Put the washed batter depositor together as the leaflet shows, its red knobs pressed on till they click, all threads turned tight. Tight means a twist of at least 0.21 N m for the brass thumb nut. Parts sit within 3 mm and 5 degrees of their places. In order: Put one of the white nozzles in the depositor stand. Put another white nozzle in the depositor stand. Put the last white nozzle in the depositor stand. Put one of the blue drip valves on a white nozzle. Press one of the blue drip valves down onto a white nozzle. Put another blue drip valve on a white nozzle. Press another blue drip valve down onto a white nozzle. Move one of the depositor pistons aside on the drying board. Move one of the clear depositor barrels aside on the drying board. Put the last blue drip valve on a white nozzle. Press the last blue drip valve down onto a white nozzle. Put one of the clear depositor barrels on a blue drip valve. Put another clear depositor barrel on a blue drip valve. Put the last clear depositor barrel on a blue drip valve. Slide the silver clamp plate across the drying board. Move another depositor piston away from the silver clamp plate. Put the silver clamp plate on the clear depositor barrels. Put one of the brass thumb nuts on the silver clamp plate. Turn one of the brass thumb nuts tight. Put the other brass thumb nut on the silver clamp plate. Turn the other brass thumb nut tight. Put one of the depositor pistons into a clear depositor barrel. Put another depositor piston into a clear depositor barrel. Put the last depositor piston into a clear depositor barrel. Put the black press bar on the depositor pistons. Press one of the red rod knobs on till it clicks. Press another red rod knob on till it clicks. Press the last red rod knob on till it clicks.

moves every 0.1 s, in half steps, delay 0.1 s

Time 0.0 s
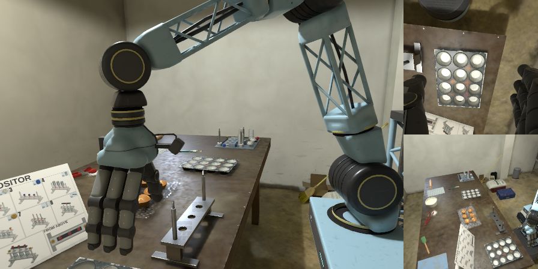C511 R474560369501600500476500403152t500408676i530590678m500590678r470590678e570448416

hold
R500496500
R500488500e500488500
R500474500e500474500
R500462500e500462500
R500454500e502458500
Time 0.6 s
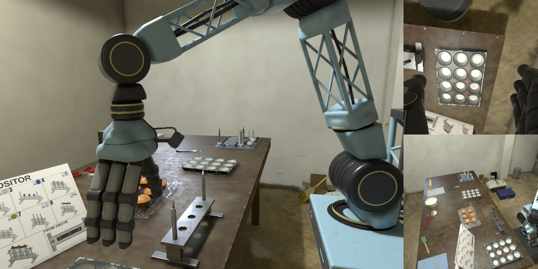C511 R474556369501600500476500403152t500408676i530590678m500590678r470590678e571445416

R500448500e504456501
R502452502e502458500
R502458502e500458500
R500460500e498458500
R500458500e498458500
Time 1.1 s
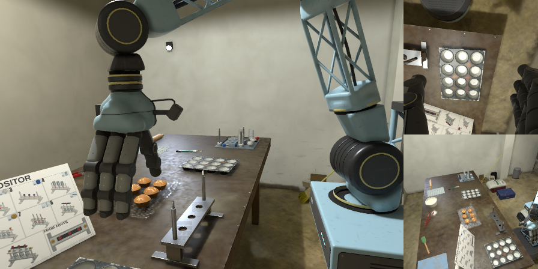C511 R474543369501600500476500403152t500408676i530590678m500590678r470590678e571434417

R500456500e500458500
R500456500e500458500
R500458500e500458500
R502460500e500458500
R502460500e500458500
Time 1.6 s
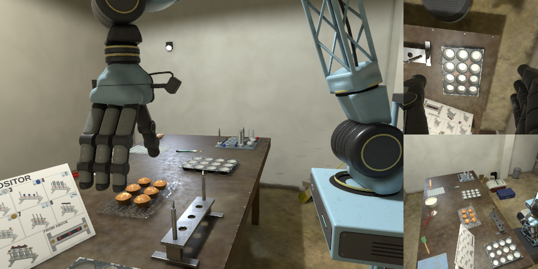C511 R474532369501600500476500403152t500408676i530590678m500590678r470590678e571422417

R500458500e500458500
R500458500e500458500
R500460500e500458500
R500462500e498458500
R500468500e496458499
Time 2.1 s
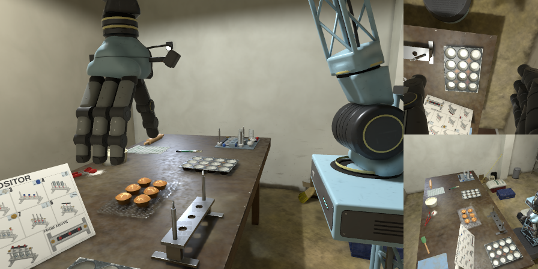C511 R474521369501600500476500403152t500408676i530590678m500590678r470590678e571411416

R500478502e496468499
R500490502
hold
hold
hold
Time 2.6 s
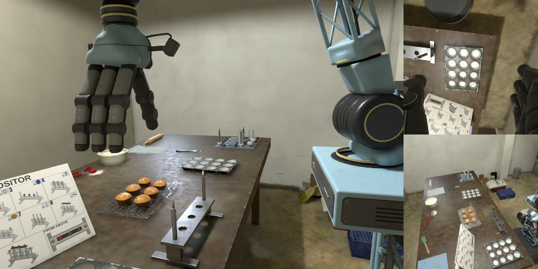C511 R474517369501600500476500403152t500408676i530590678m500590678r470590678e570405416

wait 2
R500498502
B500500501
B500500502
R500500502 B500500503
R499500504 B500500503
R501500506500502500500 B501500504
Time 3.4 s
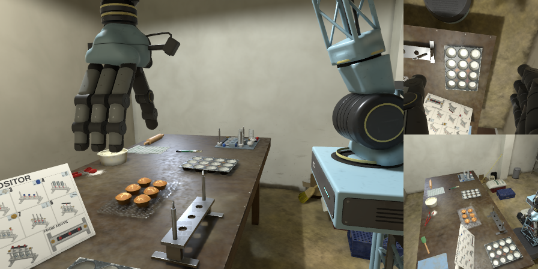C511 R474517369501600500476500403152t500408676i530590678m500590678r470590678e571405416

R501500506 B501500504
R499498506 B501500505
R498498508500502500500 B500500506
R500498510 B501500506
R499500512500502500500 B501500507
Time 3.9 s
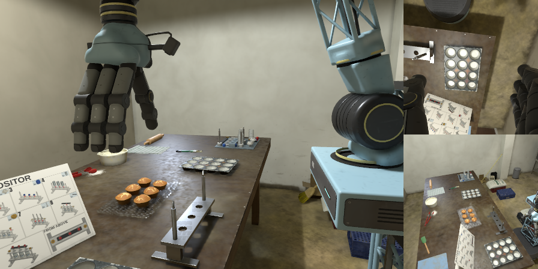C511 R474517368501600500477500403152t500408676i530590678m500590678r470590678e571405416

R497500514500502500500 B501500508
R497500514500502500500 B501500508
R499498514500504500500 B501500508
R496500518 B501500509
R496500518500502500500 B501500510
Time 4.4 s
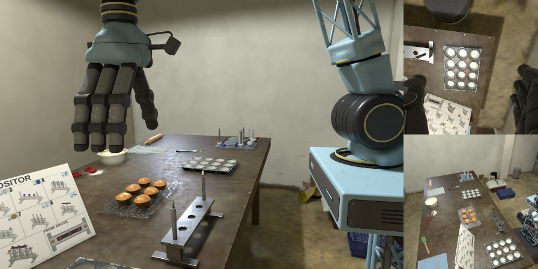C511 R475517367501600500477500403152t500408676i530590678m500590678r470590678e571405415

R496500518500504500500 B501500511
R498500520 B501500512
R497500522500504500500 B501500512
R495500523500504500500 B501500512
R495500525500506500500 B502500513
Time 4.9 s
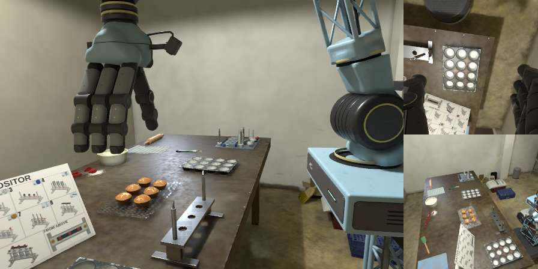C511 R475517366501600500478500402152t500408676i530590678m500590678r470590678e571404414

R494500527500506500500 B502500514
R494500527500506500500 B502500514
R496500528 B501500515
R496498528502504500500 B502500515
R494498529502506500500 B502500516
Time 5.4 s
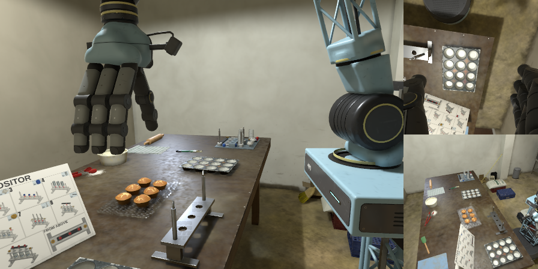C511 R475517366501600500479500402152t500408676i530590678m500590678r470590678e571404413

R491500531500508500500 B502500516
R493500533500506500500 B502500517
R495498534500506500500 B502500517
R493498533500506500500 B502500518
R493500535500508500500 B502500519
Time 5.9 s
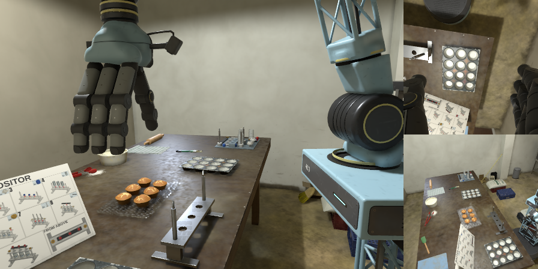C511 R475517365501600500479500402152t500408676i530590678m500590678r470590678e572403411

R492500537500508500500 B502500519
R494500540500506500500 B502500519
R491500541500506500500 B502500519
R491500541500508500500 B502500520
R492500539502508500500 B502500521
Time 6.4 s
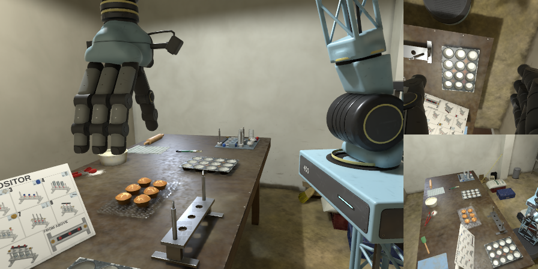C511 R476517365501600500479500402152t500408676i530590678m500590678r470590678e572403410

R492500539502508500500 B503500521
R491500541500508500500 B503500521
R488500545500508500500 B503500522
R491498543500508500500 B502500523
R493498543500508500500 B502500523
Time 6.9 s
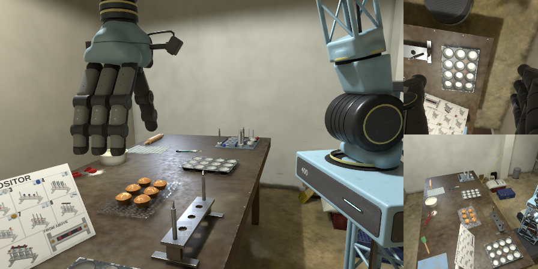C511 R476517364501600500480500402152t500408676i530590678m500590678r470590678e573403408

R490500545500510500500 B503500523
R488500548500510500500 B503500523
R488502548502510500500 B503500523
R492500547502508500500 B502500523
R492498547500508500500 B503500524
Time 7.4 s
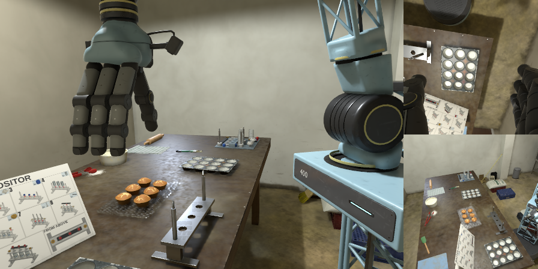C511 R476517364500600500480500402152t500408676i530590678m500590678r470590678e574402406

R488500548500510500500 B503500524
R488500548500510500500 B503500525
R490500549500510500500 B502500525
R492498549500510500500 B503500525
R489500551502510500500 B503500525
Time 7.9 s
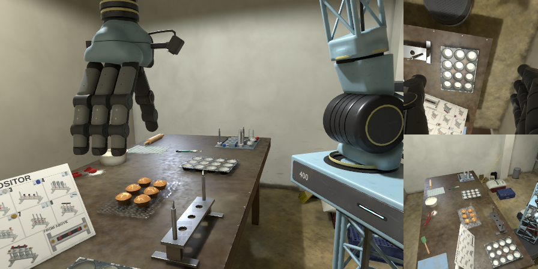C511 R476517363501600500480500402152t500408676i530590678m500590678r470590678e574402404

R485502552502510500500 B503500525
R487500550500510500500 B503500525
R491498551500510500500 B503500526
R489500553500510500500 B503500526
R489500553500510500500 B503500526
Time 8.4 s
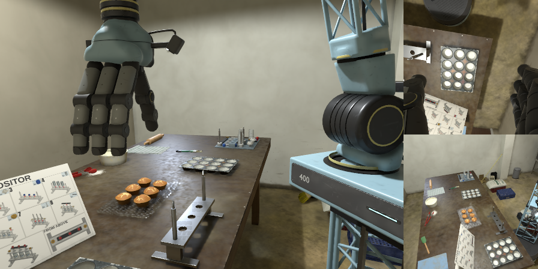C511 R476517363500600500480500402152t500408676i530590678m500590678r470590678e575401402

R489500553502510500500 B503500526
R488500555502510500500 B503500526
R487500552500510500500 B503500526
R487500552500510498500 B503500526
R488500555500510498500 B503500526
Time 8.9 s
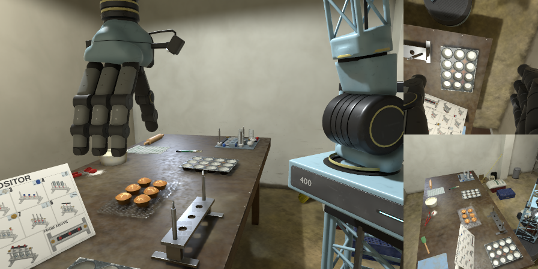C511 R476517363501600500480500402152t500408676i530590678m500590678r470590678e575401400

R489500553500510500500 B503500526
R487498552502510502500 B503500526
R489498553502510500500 B503500526
R489500553500510500500 B503500526
R487502552500510500500 B503500526
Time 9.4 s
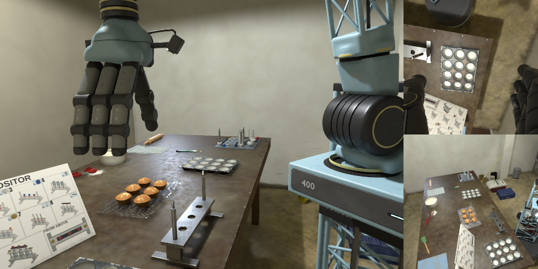C511 R476517363501600500481500402152t500408676i530590678m500590678r470590678e576401398

R488500555500510500500 B503500526
R488500555500510500500 B503500526
R489500553502510500500 B503500526
R487500552502512500500 B503500526
R487500552500512500500 B503500526
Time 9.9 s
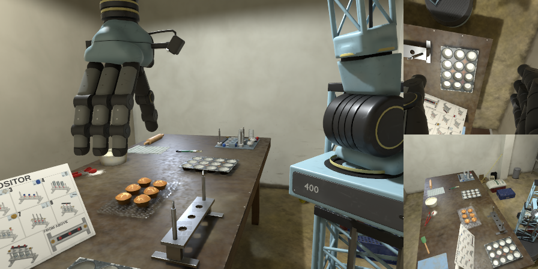C511 R476517363501600500480500402152t500408676i530590678m500590678r470590678e577400395

R487500552500510500500 B503500525
R489500553500510500500 B503500525
R489500551502510500500 B503500525
R487498550502510500500 B503500525
R487498550500510500500 B503500524
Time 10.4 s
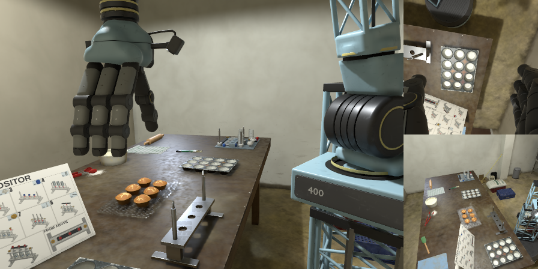C511 R476517363501600500480500402152t500408676i530590678m500590678r470590678e577400394

R487500550500510500500 B502500524
R489500551500510500500 B502500524
R489500551502508500500 B503500524
R490500549502508500500 B503500524
R488502548500510500500 B503500523
